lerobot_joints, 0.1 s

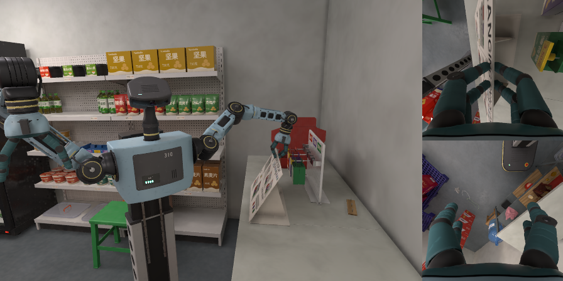R joints 19 138 11 97 -37 110 104, 302 -364 504, 0 0 -100, 0 100 0, 112, tips 19 -66 131, 19 66 131, -19 66 131, -19 -66 131. L joints 41 129 -77 67 -55 93 -15, 54 703 258, -17 -19 -97, 64 72 -26, 1, tips 19 6 131, 19 -11 131, -19 -11 130, -19 6 131. Torso joints 745. Base. Camera 1008 -294 701, -83 50 -25, 52 85 -4
{"right_j1.pos": 19.1, "right_j2.pos": 137.9, "right_j3.pos": 10.8, "right_j4.pos": 97.5, "right_j5.pos": -36.6, "right_j6.pos": 110.3, "right_j7.pos": 103.9, "right_grip.pos": 100, "right_thumb_x.pos": 18.6, "right_thumb_y.pos": -65.9, "right_thumb_z.pos": 131.2, "right_index_x.pos": 18.6, "right_index_y.pos": 65.7, "right_index_z.pos": 131.2, "right_middle_x.pos": -18.6, "right_middle_y.pos": 65.7, "right_middle_z.pos": 131.2, "right_ring_x.pos": -18.6, "right_ring_y.pos": -65.7, "right_ring_z.pos": 131.2, "left_j1.pos": 40.7, "left_j2.pos": 129.5, "left_j3.pos": -76.9, "left_j4.pos": 66.6, "left_j5.pos": -55.4, "left_j6.pos": 93.0, "left_j7.pos": -14.7, "left_grip.pos": 1, "left_thumb_x.pos": 18.7, "left_thumb_y.pos": 6.2, "left_thumb_z.pos": 130.7, "left_index_x.pos": 18.6, "left_index_y.pos": -11.3, "left_index_z.pos": 130.5, "left_middle_x.pos": -18.6, "left_middle_y.pos": -11.1, "left_middle_z.pos": 130.3, "left_ring_x.pos": -18.6, "left_ring_y.pos": 6.1, "left_ring_z.pos": 131.2, "t1.pos": 745.3, "forward.pos": 0.0, "left.pos": 0.0, "turn_left.pos": 0.0}

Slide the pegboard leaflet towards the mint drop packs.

{"right_j1.pos": 19.2, "right_j2.pos": 137.9, "right_j3.pos": 10.8, "right_j4.pos": 97.5, "right_j5.pos": -36.6, "right_j6.pos": 110.3, "right_j7.pos": 103.9, "right_grip.pos": 100, "right_thumb_x.pos": 18.6, "right_thumb_y.pos": -65.8, "right_thumb_z.pos": 131.2, "right_index_x.pos": 18.6, "right_index_y.pos": 65.7, "right_index_z.pos": 131.2, "right_middle_x.pos": -18.6, "right_middle_y.pos": 65.7, "right_middle_z.pos": 131.2, "right_ring_x.pos": -18.6, "right_ring_y.pos": -65.7, "right_ring_z.pos": 131.2, "left_j1.pos": 40.8, "left_j2.pos": 129.6, "left_j3.pos": -77.2, "left_j4.pos": 66.7, "left_j5.pos": -55.5, "left_j6.pos": 92.8, "left_j7.pos": -14.8, "left_grip.pos": 16, "left_thumb_x.pos": 18.7, "left_thumb_y.pos": 19.2, "left_thumb_z.pos": 130.7, "left_index_x.pos": 18.6, "left_index_y.pos": -21.3, "left_index_z.pos": 130.5, "left_middle_x.pos": -18.6, "left_middle_y.pos": -21.1, "left_middle_z.pos": 130.3, "left_ring_x.pos": -18.6, "left_ring_y.pos": 19.1, "left_ring_z.pos": 130.2, "t1.pos": 745.3, "forward.pos": 0.0, "left.pos": 0.1, "turn_left.pos": 0.0}
